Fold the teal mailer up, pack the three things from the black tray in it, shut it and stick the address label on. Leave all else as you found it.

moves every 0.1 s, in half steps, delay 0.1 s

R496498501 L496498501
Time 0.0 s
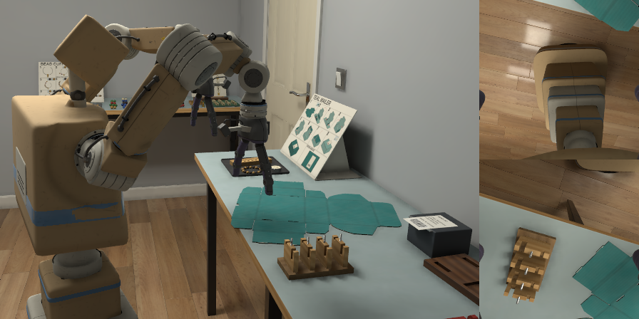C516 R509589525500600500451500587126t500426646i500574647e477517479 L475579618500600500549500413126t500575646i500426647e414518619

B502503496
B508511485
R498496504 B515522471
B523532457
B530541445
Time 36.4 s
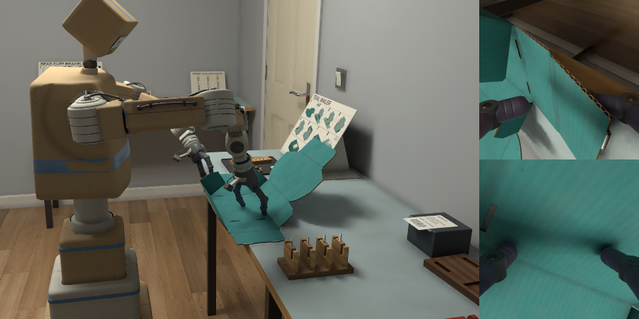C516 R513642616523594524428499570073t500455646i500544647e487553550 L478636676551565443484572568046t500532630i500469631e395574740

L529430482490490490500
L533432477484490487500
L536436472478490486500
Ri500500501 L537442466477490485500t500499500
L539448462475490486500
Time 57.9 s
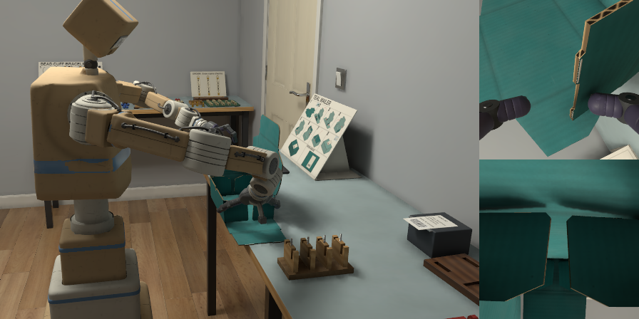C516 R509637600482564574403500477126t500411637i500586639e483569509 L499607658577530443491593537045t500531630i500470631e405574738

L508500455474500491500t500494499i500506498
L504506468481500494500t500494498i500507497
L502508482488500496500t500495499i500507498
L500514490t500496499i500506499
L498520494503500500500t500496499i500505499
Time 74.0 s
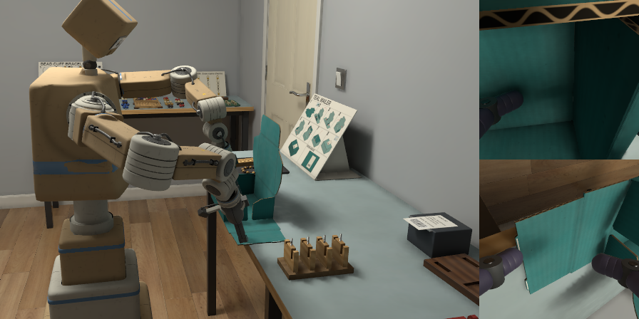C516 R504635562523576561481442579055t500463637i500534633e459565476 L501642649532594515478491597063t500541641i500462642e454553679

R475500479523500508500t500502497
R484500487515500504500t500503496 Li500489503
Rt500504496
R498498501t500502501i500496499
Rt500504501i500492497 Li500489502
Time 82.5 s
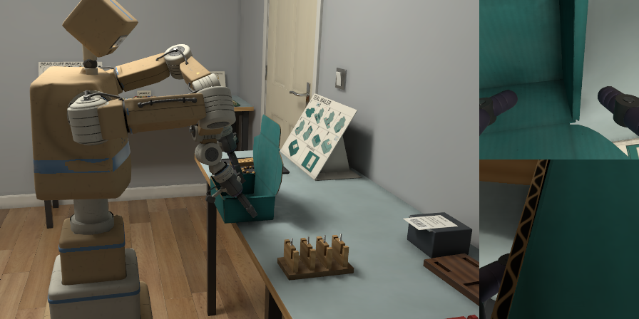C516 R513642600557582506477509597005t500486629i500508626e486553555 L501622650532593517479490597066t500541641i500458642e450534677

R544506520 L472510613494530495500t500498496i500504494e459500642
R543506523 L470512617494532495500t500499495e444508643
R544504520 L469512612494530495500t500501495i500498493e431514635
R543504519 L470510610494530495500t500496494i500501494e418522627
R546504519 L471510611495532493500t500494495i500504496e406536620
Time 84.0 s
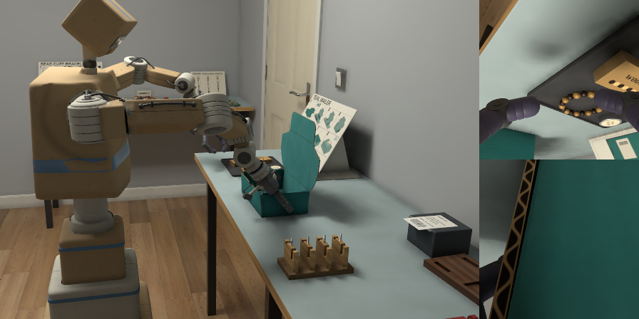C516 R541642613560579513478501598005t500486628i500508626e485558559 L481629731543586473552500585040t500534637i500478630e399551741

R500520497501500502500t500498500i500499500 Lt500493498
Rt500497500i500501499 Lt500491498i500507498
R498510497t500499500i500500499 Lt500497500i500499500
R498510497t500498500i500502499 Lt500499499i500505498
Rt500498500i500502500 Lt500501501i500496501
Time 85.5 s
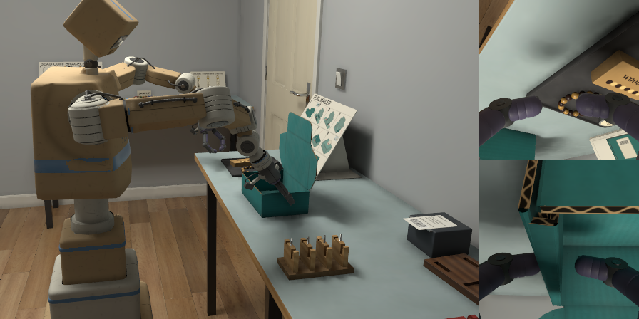C516 R541633612556582512478500598026t500478630i500520630e485552557 L482629731543586473553500585026t500521630i500479630e398551741

R462442468495476513500i500502500
R432456438494454509500t500498500i500503500
R413462422494442509500i500502500
R409464420494438509500t500498500i500502500
R408464423493436507500
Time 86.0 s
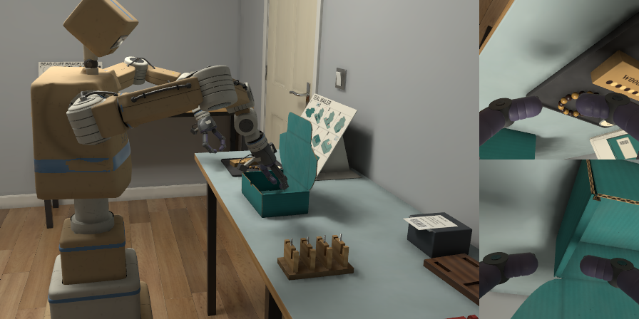C516 R530619603543588521453502588033t500475630i500524631e486538539 L482629731543586473553500585026t500521630i500479630e398551741

R408466423493436507500t500498500i500502500
R412466425494438509500e466480394
R410466422494436509500t500498500i500502500e459482397
R411466423494436509500i500502500e455488409
R415468428493440507500
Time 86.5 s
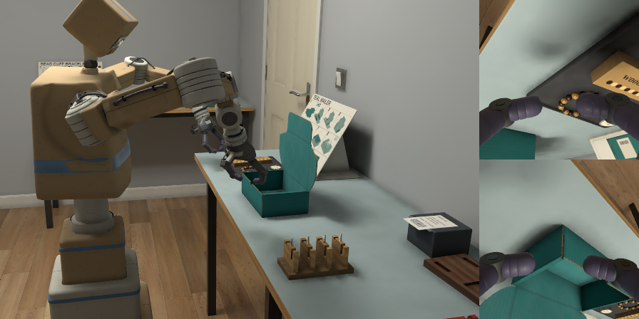C516 R506610584522591535413502549037t500473630i500527631e478532508 L482629731543586473553500585026t500521630i500479630e398551741

R445480453496462505500
R477492482498484504500
hold
hold
hold
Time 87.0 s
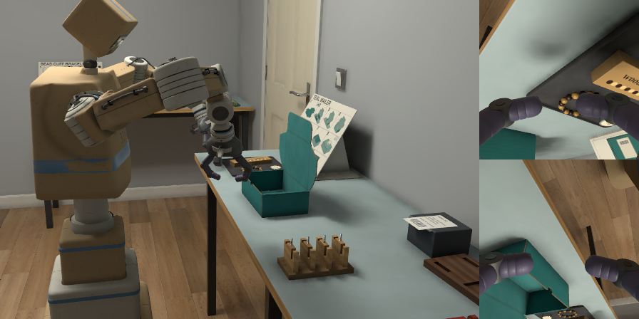C516 R495606574509593536403500522040t500472630i500528631e472531497 L482629731543586473553500585026t500521630i500479630e399551741

hold
R499498496 L498496497
L498496494
R499498496
hold
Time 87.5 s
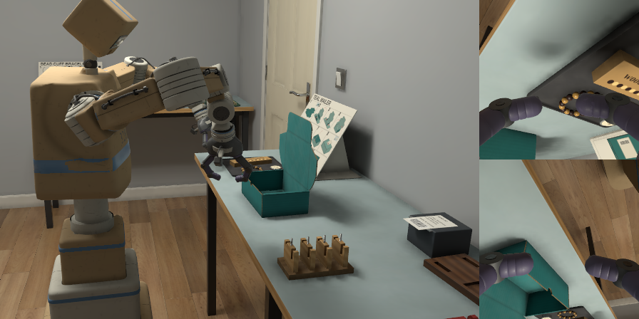C516 R495606574508593536403500522040t500472630i500528631e472531497 L482629730543586473553500585026t500521630i500479630e398551741

R498498497
hold
B501500500
B507498501
B517495501
B527493502
B534492502
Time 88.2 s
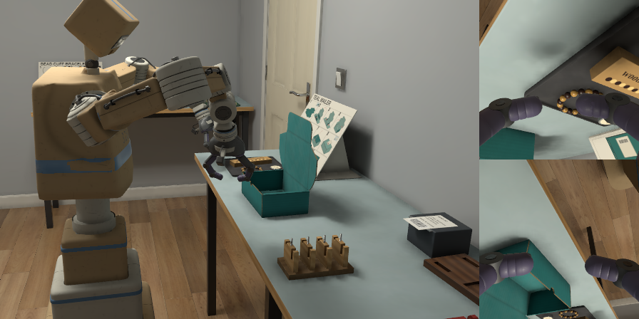C516 R497606574509593536403500522040t500472630i500528631e475531497 L484629731543586473553500585026t500521630i500479630e402551741

B538490503
B540489503
B538490503
B535491502
B527493502
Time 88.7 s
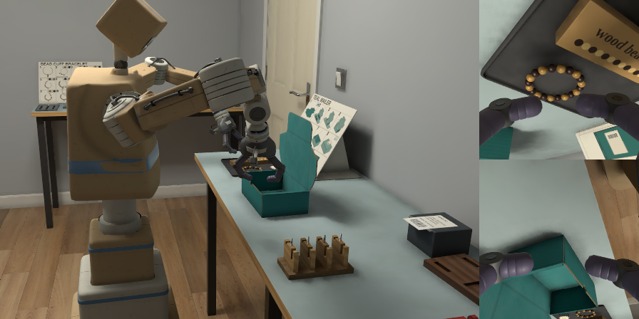C516 R518607574508593536402500521040t500472630i500528631e496531497 L503629731543586474552500585026t500521630i500479630e420551741

B517496501
hold
hold
hold
hold
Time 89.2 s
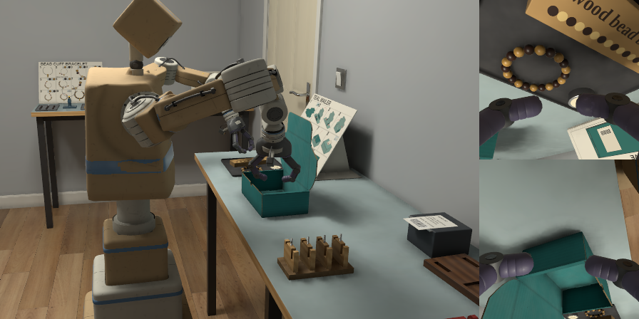C516 R526606575508593536402500521040t500472630i500528631e504531497 L510629732543586474552500585026t500521630i500479630e427551741

hold
hold
hold
L500500497t500501500i500499500
L513518494
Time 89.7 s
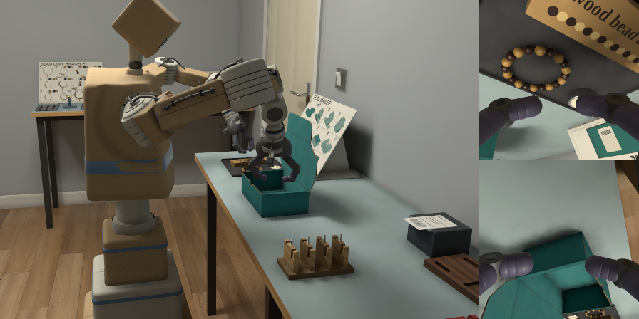C516 R526606575508593536402500521040t500472630i500528631e504531498 L511629732543586474552500585026t500521630i500479630e427551741

L526540489t500502500
L534550486i500499500
L531548485t500499500i500501500
L522540487t500499500
L516532488t500496500i500504500
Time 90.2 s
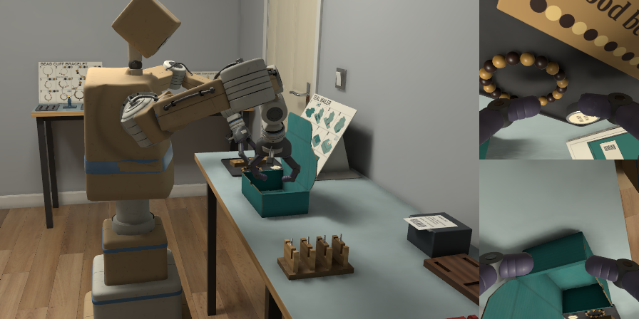C516 R526607575508593536402500521040t500472630i500528631e504531498 L517639729543586473552500585029t500523630i500478630e436555739

L511522492t500497499i500504499
L507514493t500498500i500502500
L502504496t500497499i500505498
Lt500502500i500500501
Lt500499499i500504499
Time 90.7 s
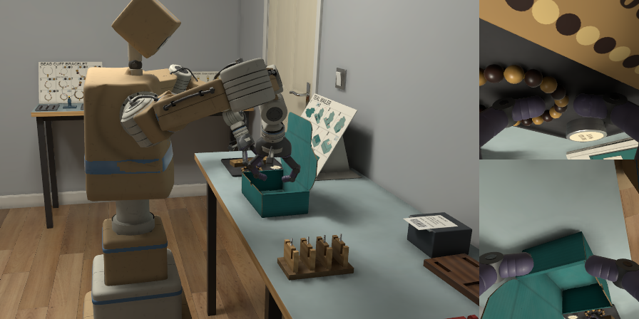C516 R526606575508593536402500521040t500472630i500528631e504531498 L520645728543586474552500585021t500519629i500482630e440558737

L499498498t500501501i500499501
Lt500497500i500504499
Lt500494498i500508496
Lt500492496i500512494
Lt500494498i500508497
Lt500495498i500508497
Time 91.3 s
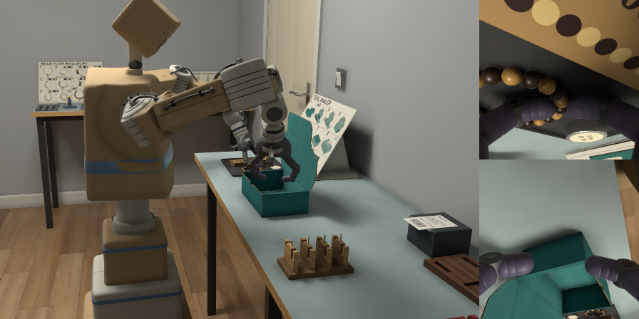C516 R526606575508593536402500521040t500472630i500528631e504531498 L520646728543586474552500585008t500514627i500490627e440558737

Lt500497500i500504500
hold
Lt500496499i500505498
Lt500495498i500507497
Lt500494498i500509496
Lt500493497i500511495
Lt500492496i500512493
Lt500491495i500514492
Lt500490494i500515491
L499498498t500489494i500516490
L499492498
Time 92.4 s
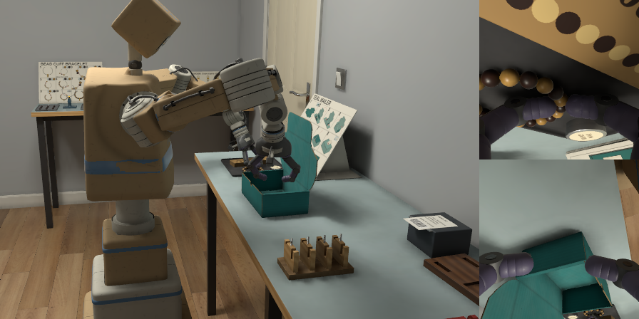C516 R526606575508593536402500521040t500472630i500528631e504531498 L520645728543586474552500585006t500513629i500490629e440558737

L498484497
L498476497t500491495i500514492
L497468500t500494497i500509495
L498440501t500495498i500507496
L498416494
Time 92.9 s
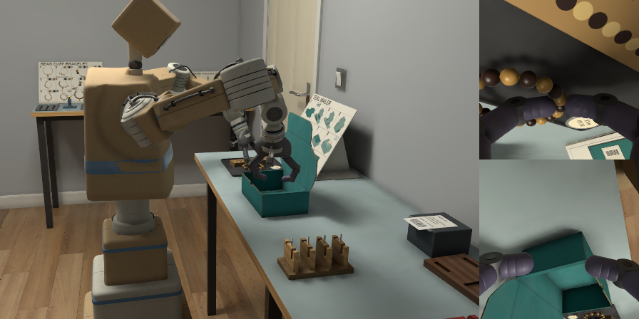C516 R526606575508593536402500521040t500472630i500528631e504531498 L520640728543586474552500585006t500513630i500490629e439556738

L498410467500500503500t500495497i500508495
L499418437498500501500t500494496i500510494e498460497
L501434408498500501500t500492495i500512493e505466494
L500446390497500500500t500491495i500513492e515474490
L500456380t500492496i500512493e524476485
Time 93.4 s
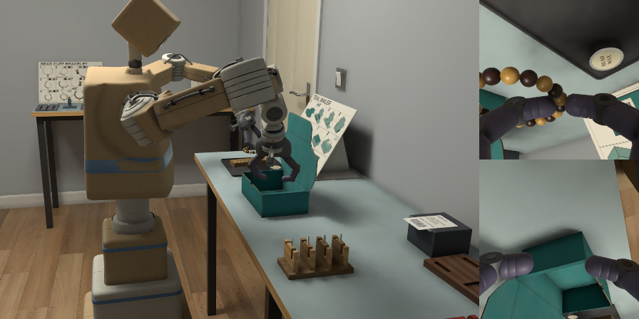C516 R526607575508593536402500521040t500472630i500528631e504531498 L521621714543586474551500586006t500512630i500490630e436547738

L502458378499500498500t500494496i500511494
L505462379t500495497i500509495
L508464379500500497500t500496497i500508495
L512470379
L515476379502500499500e573468441
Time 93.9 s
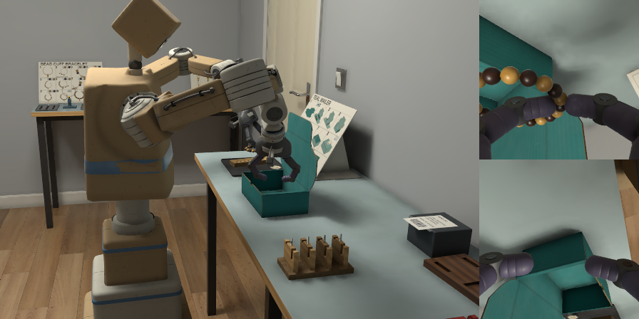C516 R526606575508593536402500521040t500472630i500528631e504531498 L523611683545586474551499586006t500513630i500490630e445541732

L522482379e580470426
L528486377e580476416
L534496382500498500500
L541504385
L550516391500500503500t500495497i500508495
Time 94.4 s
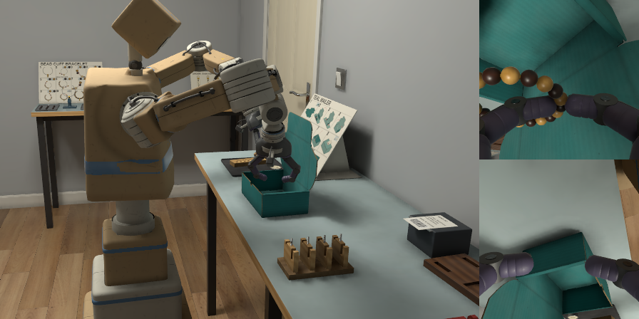C516 R526607575508593536402500521040t500472630i500528631e504531498 L530609652545586476550498587006t500513630i500490629e465534713

L554522403498500504500t500494496i500510494
L535516439t500492496i500512493
Lt500491495i500513492
Lt500492496i500512493
Lt500496497i500508495
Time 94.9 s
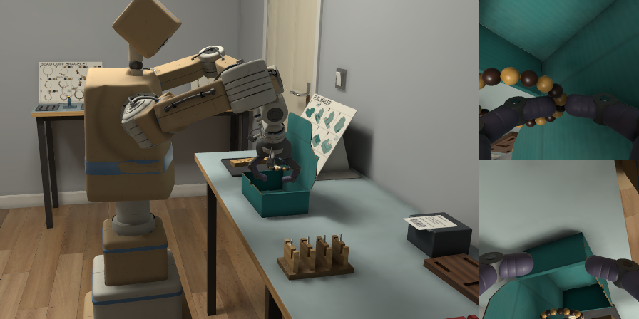C516 R526607574508593536402500521040t500472630i500528631e504531498 L539613635543587475550500587006t500513630i500490630e477537694

hold
hold
L500498503
L501498504
L499498506
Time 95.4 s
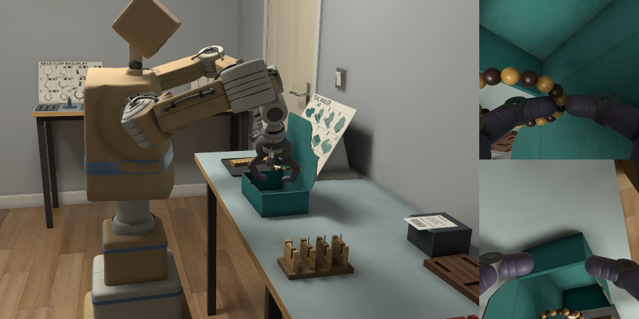C516 R526607574508593536402500521040t500472630i500528631e504531498 L539613635543587475550500587006t500513630i500490629e477537694

L498498504
hold
hold
L498522501
L498546501e511526492
L498558501
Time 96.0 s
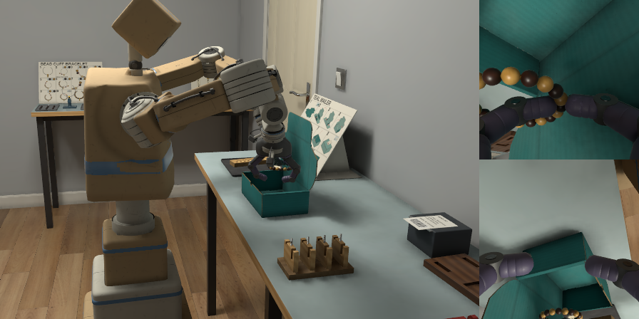C516 R526606574508593536402500521040t500472630i500528631e504531498 L540614636543587475550500587006t500513630i500490629e477538695

L497556500
L496556501
L497556502
L497556502
L497554500
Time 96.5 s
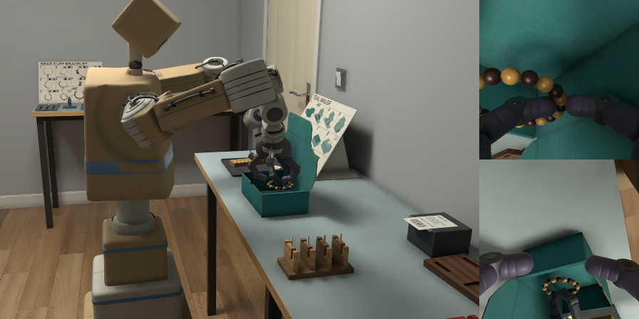C516 R526607575508593536402500521040t500472630i500528631e504531498 L540630636543587475550500587006t500513630i500490629e479548694

L497550502
L497544502
L498534501
L497526500t500496498i500507496
L497512502t500497498i500505497
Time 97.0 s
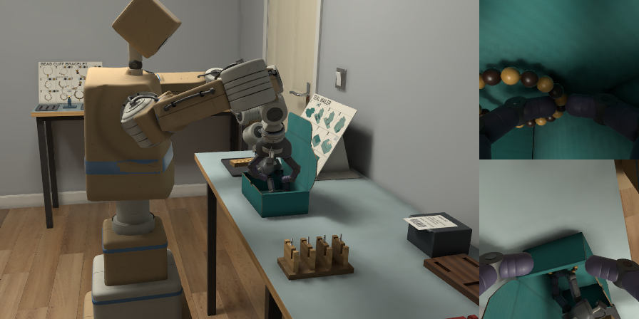C516 R526607575508593536402500521040t500472630i500528631e504531498 L540643635543587475550500587006t500513630i500490629e480557693

L497502502t500498499i500504498
Lt500499500i500501500
Lt500501500i500499500
Lt500503500i500497500
Lt500504500i500496500
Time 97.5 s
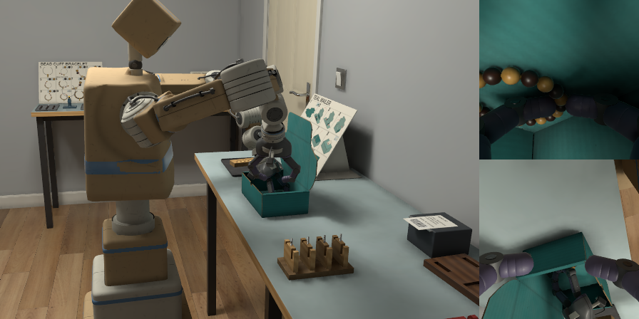C516 R526607575508593536402500521040t500472630i500528631e504531498 L540645636543587475550500587007t500513630i500490630e480558693

hold
Li500497500
Li500497501
Lt500503500i500495501
hold
Lt500502500
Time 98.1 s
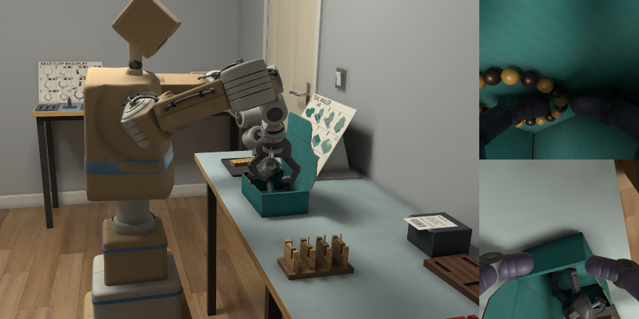C516 R526607575508593536402500521040t500472630i500528631e504531498 L540645636543587475550500587017t500518630i500484630e480558693

hold
hold
hold
L498478501e500482497
L498454501
L497424500
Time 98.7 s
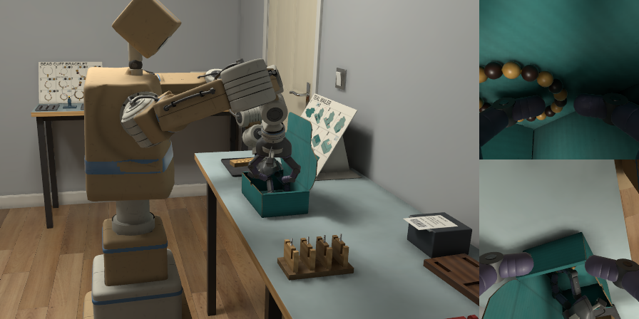C516 R526606575508593536402500521040t500472630i500528631e504531498 L540643636543587475550500587022t500520630i500481631e480557693

L493404500
L479398498
L459406490
L428422482e482438506
L412440476
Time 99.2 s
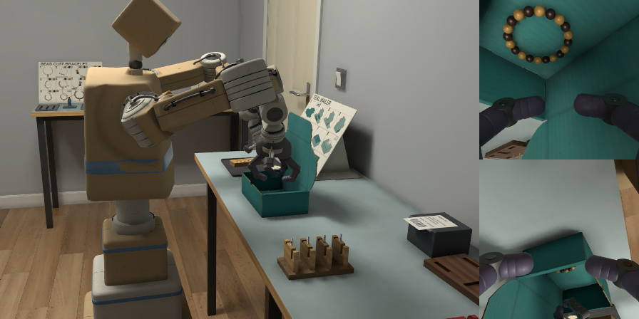C516 R526607575508593536402500521040t500472630i500528631e504531498 L534620634544586475550500587022t500520630i500481631e478542696

L435464485
L472486495
hold
hold
hold
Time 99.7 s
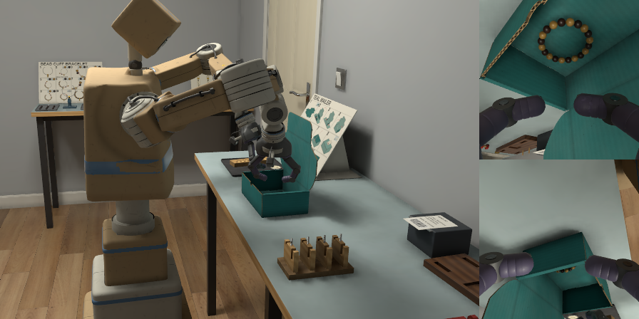C516 R526607575508593536402500521040t500472630i500528631e504531498 L524614631543587475550500587022t500520630i500481631e475535696

hold
L494496499
hold
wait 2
Lt500502502i500497502
Lt500513511i500486511
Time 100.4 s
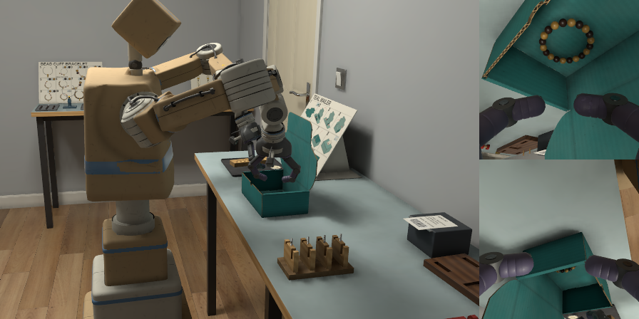C516 R526607575508593536402500521040t500472630i500528631e504531498 L524614631543587475550500587022t500520630i500481631e475535696

Lt500533518i500466518
Lt500543515i500457515
Lt500538506i500462506
Lt500524499i500473499
Lt500513498
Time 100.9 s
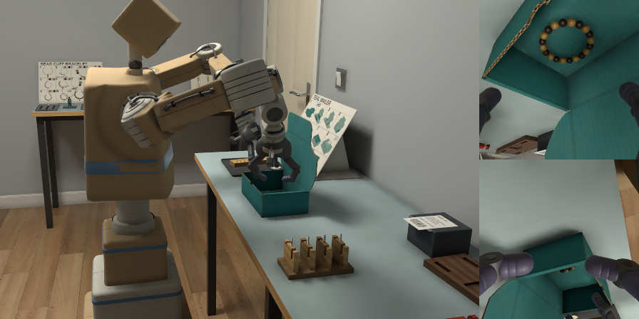C516 R526607575508593536402500521040t500472630i500528631e504531498 L524614631543587475550500587113t500566648i500436649e475535696

hold
hold
L484494550503500505500t500498500i500503500
L473490600510500510500t500495500i500506500
L468490618511500512500
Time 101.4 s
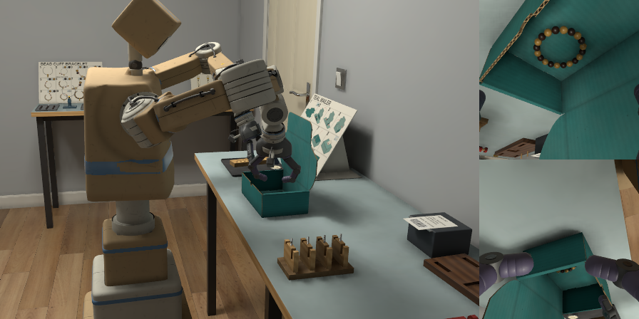C516 R526607574508593537402500521040t500472630i500528631e504531498 L522613637541588477550500587126t500573647i500427647e474534699

L474494609508500511500t500496499i500503499
L483496600507502510500t500497499i500503499e457498557
L489498591506502508500t500497500i500504500e461496545
L494502585505500507500t500496500i500505500
L499504582503500505500t500496500i500505500
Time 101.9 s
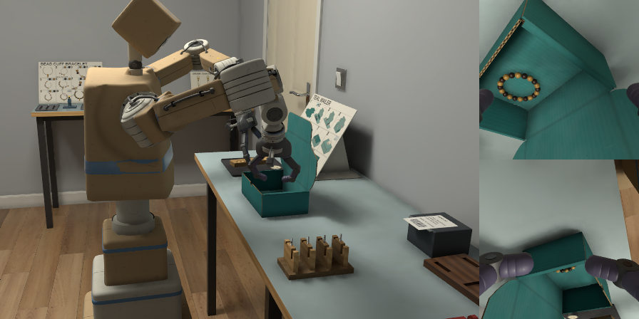C516 R526607575508593536402500521040t500472630i500528631e504531498 L518613664534592482551498586116t500567646i500434647e462533716

L505506580503500505500i500505500
L511508581t500497500i500505500
L516512584501500502500t500497500i500504500
L520514591t500495500i500505500
L525516600500500500500t500497500i500504500
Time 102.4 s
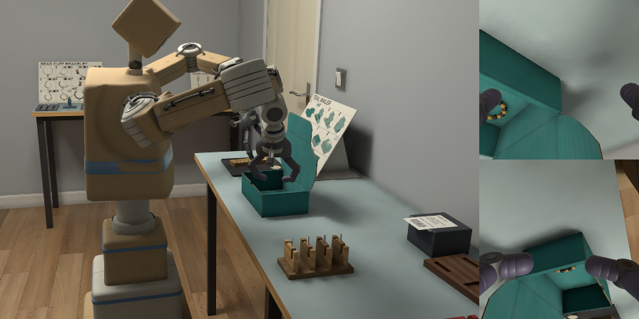C516 R526607575508593536402500521040t500472630i500528631e504531498 L521616686531594483551499586103t500561646i500442647e454536725

L528518608t500497500i500505500e493514510
L530520618500500500500t500497500i500504500
L530518621500500500500t500495500i500505500
L529522627t500497500i500504500
L527520621501500502500t500497500
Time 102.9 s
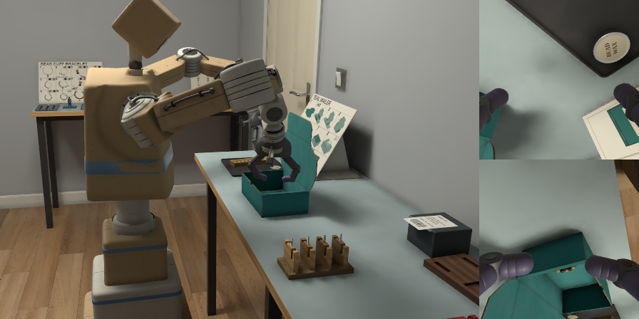C516 R526606575508593536402500521040t500472630i500528631e504531498 L528621715529594482552501586091t500555646i500448647e453541728

L517510576t500497500
L507500524503500498500t500497500
Lt500499500i500504500
Lt500495500i500511500
Lt500499500i500503500
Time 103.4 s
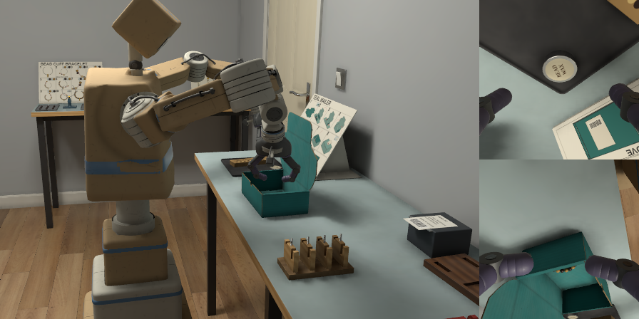C516 R526606575508593536402500521040t500472630i500528631e504531498 L532624729529594482552500585084t500552646i500451647e458544725

Lt500499500i500497500
L498498497
L499498496
hold
L498496497
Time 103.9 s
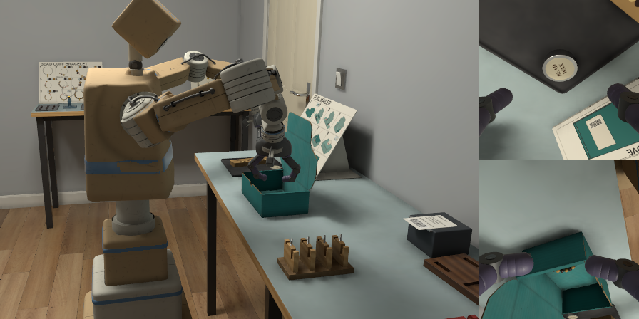C516 R526606575508593536402500521040t500472630i500528631e504531498 L532624728529594482552500585083t500550646i500451647e458544725

hold
hold
L502514496t500497500i500504500
L507530493t500493500i500510500
L511538492t500499500i500502500
L510536493t500495500i500506500
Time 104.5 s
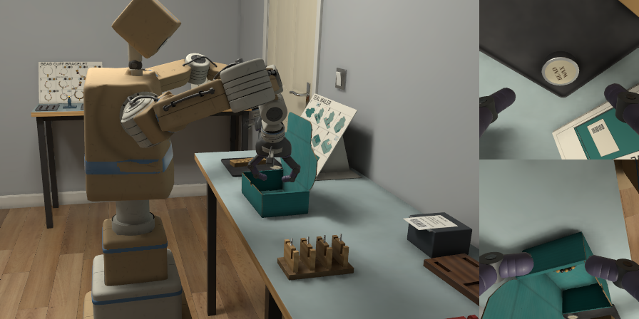C516 R526606575508593536402500521040t500472630i500528631e504531498 L533628728529594482552500585074t500546646i500456647e459546724

L509536491t500499500i500502500
L509534491t500498500i500504500
L510534493t500498500
L509532491i500503500
L505524494t500494499i500509499
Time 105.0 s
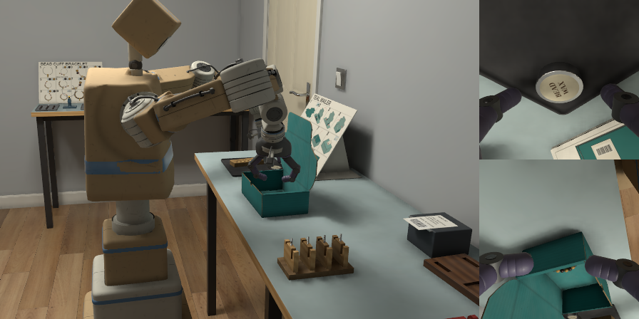C516 R526606575508593536402500521040t500472630i500528631e504531498 L536638726529594482552500585069t500544646i500459647e464553721

L504514495t500495500i500503500
L500506497t500499500
Lt500498500
L496498498
Li500503500
Lt500495500i500509499
Lt500491499i500515498
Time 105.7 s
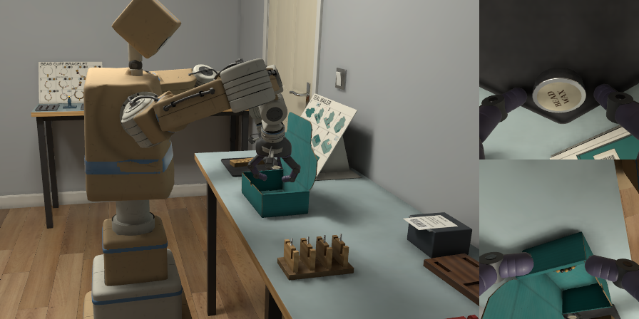C516 R526606575508593536402500521040t500472630i500528631e504531498 L538641725529594482552500585058t500538646i500464646e465556719

Lt500488498i500518496
Lt500490499i500512498
Lt500501501i500493502
Lt500499501i500502501
Lt500496500i500508499
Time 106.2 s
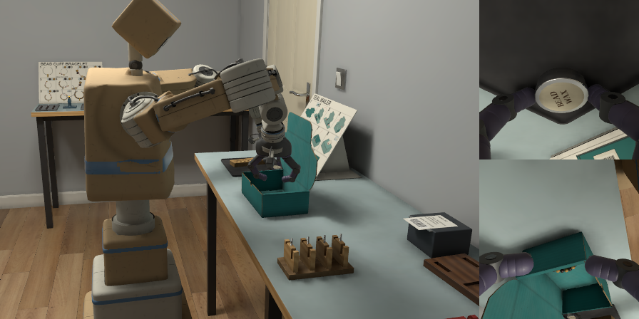C516 R526606575508593536402500521040t500472630i500528631e504531498 L538642725529594483552500586044t500532646i500472646e465556719

Lt500491498i500514497
Lt500490498i500515496
Lt500488497i500516495
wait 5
L496498501
hold
hold
L494498499
hold
L496494498
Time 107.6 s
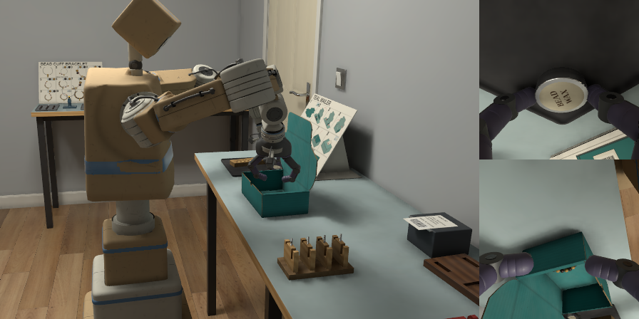C516 R526607575508593536402500521040t500472630i500528631e504531498 L537642725529594482552500585040t500531646i500474646e465556719

L496476498
L498452497
L495424489
L488410472500504500500
L473430438500508503500e478446511
